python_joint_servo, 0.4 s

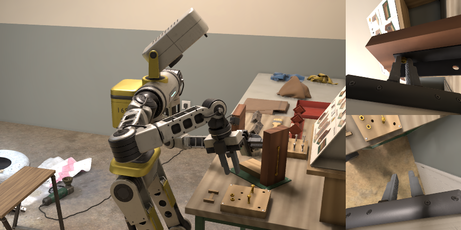R joints 69 85 -53 123 87 -91 141, 385 -360 1053, 30 -1 -95, 93 -23 30, 24. L joints -4 8 -28 112 -66 -11 -48, 487 44 983, 92 -32 20, 32 36 -88, 12. Torso joints 427. Base. Camera 477 -1584 1667, -21 92 -33, 97 22 0
right.servo_j([1.210, 1.487, -0.927, 2.155, 1.510, -1.583, 2.456])
right.gripper.move(0.024)
left.servo_j([-0.062, 0.131, -0.494, 1.961, -1.154, -0.196, -0.838])
left.gripper.move(0.012)
torso.move(0.427)
base.move(0.000, 0.000, 0.000)

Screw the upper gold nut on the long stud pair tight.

right.servo_j([1.210, 1.488, -0.927, 2.155, 1.510, -1.582, 2.456])
left.servo_j([0.024, 0.201, -0.615, 2.088, -0.652, -0.576, -0.833])
left.gripper.move(0.027)
